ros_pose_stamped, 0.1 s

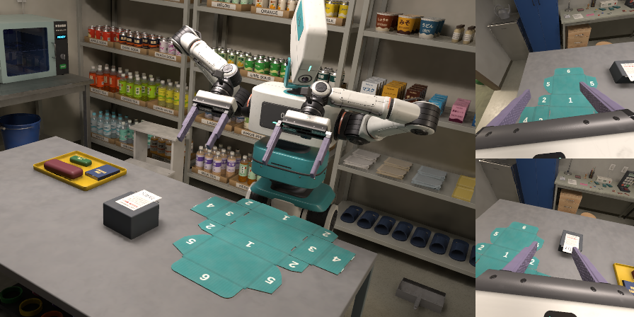R 522 -148 246, 76 0 -64, 0 -100 0, 90. L 521 151 245, 76 0 -64, 0 -100 0, 128. Base. Camera 1640 505 718, -85 -38 -37, -45 89 9
right_pose: {position: {x: 0.5217, y: -0.1483, z: 0.2460}, orientation: {x: -0.907, y: 0.000, z: -0.422, w: 0.000}}
right_gripper: {position: 0.0899}
left_pose: {position: {x: 0.5207, y: 0.1514, z: 0.2450}, orientation: {x: -0.907, y: -0.002, z: -0.421, w: 0.001}}
left_gripper: {position: 0.1280}
base: {forward: 0.0000, left: 0.0000, turn_left: 0.000}

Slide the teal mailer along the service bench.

right_pose: {position: {x: 0.5215, y: -0.1483, z: 0.2462}, orientation: {x: -0.907, y: 0.000, z: -0.422, w: 0.001}}
left_pose: {position: {x: 0.5205, y: 0.1511, z: 0.2451}, orientation: {x: -0.907, y: -0.002, z: -0.421, w: 0.001}}
base: {forward: 0.0119, left: 0.0006, turn_left: 0.082}
